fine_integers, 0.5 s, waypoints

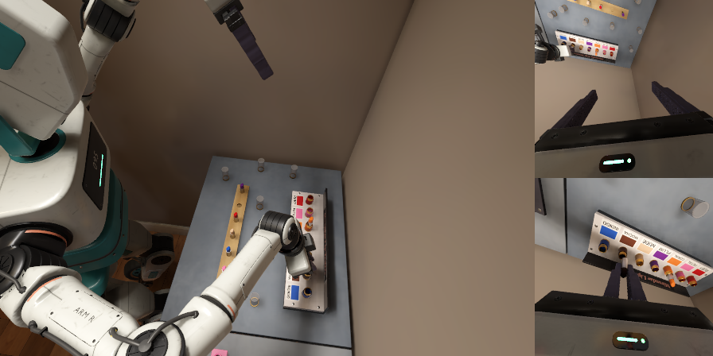R 610 -273 110, 42 -4 -91, 11 99 0, 14. L 533 38 550, 50 0 -87, 0 100 0, 128. Base. Camera 383 -514 858, 21 58 -79, 96 -28 5
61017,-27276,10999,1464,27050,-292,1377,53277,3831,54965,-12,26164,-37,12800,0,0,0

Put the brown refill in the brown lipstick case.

61409,-28174,10570,1465,27021,-339,0,53292,3876,54951,-17,26165,-42,12800,4,0,0
